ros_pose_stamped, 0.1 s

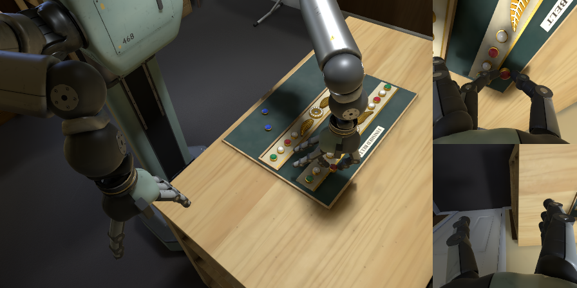R 510 -329 263, 0 0 -100, 0 100 0, 126, tips 0 -75 145, 23 74 147, 0 74 147, -23 74 147. L 649 117 64, 0 0 -100, 89 46 0, 18, tips 0 19 145, 23 -99 132, 0 -17 147, -23 -95 135. Base. Camera 849 -377 822, -51 36 -78, 71 69 -15
right_pose: {position: {x: 0.5103, y: -0.3286, z: 0.2627}, orientation: {x: 0.000, y: -1.000, z: -0.001, w: 0.001}}
right_gripper: {position: 0.1261}
right_thumb: {thumb_x: 0.0000, thumb_y: -0.0753, thumb_z: 0.1451}
right_index: {index_x: 0.0230, index_y: 0.0736, index_z: 0.1467}
right_middle: {middle_x: 0.0000, middle_y: 0.0736, middle_z: 0.1467}
right_ring: {ring_x: -0.0230, ring_y: 0.0736, ring_z: 0.1467}
left_pose: {position: {x: 0.6488, y: 0.1170, z: 0.0636}, orientation: {x: -0.521, y: -0.853, z: -0.002, w: 0.001}}
left_gripper: {position: 0.0181}
left_thumb: {thumb_x: 0.0000, thumb_y: 0.0192, thumb_z: 0.1452}
left_index: {index_x: 0.0230, index_y: -0.0994, index_z: 0.1321}
left_middle: {middle_x: 0.0000, middle_y: -0.0167, middle_z: 0.1468}
left_ring: {ring_x: -0.0230, ring_y: -0.0953, ring_z: 0.1354}
base: {forward: 0.0000, left: 0.0000, turn_left: 0.000}

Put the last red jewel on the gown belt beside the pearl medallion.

right_pose: {position: {x: 0.5103, y: -0.3274, z: 0.2628}, orientation: {x: 0.000, y: -1.000, z: -0.001, w: 0.002}}
left_pose: {position: {x: 0.6114, y: 0.1552, z: 0.0642}, orientation: {x: -0.567, y: -0.824, z: -0.002, w: 0.002}}
left_gripper: {position: 0.0034}
left_thumb: {thumb_x: 0.0000, thumb_y: 0.0171, thumb_z: 0.1447}
left_index: {index_x: 0.0230, index_y: -0.1000, index_z: 0.1316}
left_middle: {middle_x: 0.0000, middle_y: -0.0141, middle_z: 0.1468}
left_ring: {ring_x: -0.0230, ring_y: -0.0995, ring_z: 0.1311}
base: {forward: 0.0000, left: -0.0001, turn_left: 0.000}
